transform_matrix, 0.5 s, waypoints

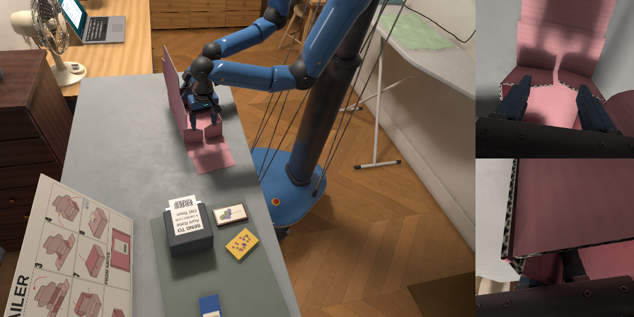R 517 -93 39, 59 5 -81, -8 100 0, 23. L 476 127 83, 0 0 -100, 100 8 0, 66. Base. Camera 649 909 833, -25 -60 -76, -95 30 7
right matrix: -0.806 -0.077 0.587 0.517 -0.062 0.997 0.046 -0.093 -0.588 0.000 -0.809 0.039; gripper: 0.023
left matrix: -0.082 0.997 0.002 0.476 0.997 0.082 0.000 0.127 0.000 0.002 -1.000 0.083; gripper: 0.066
base: 0.000 0.000 0.000

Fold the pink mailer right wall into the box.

right matrix: -0.807 -0.076 0.585 0.519 -0.064 0.997 0.041 -0.095 -0.587 -0.004 -0.810 0.040; gripper: 0.000
left matrix: -0.082 0.997 0.001 0.478 0.997 0.082 0.001 0.128 0.001 0.001 -1.000 0.082
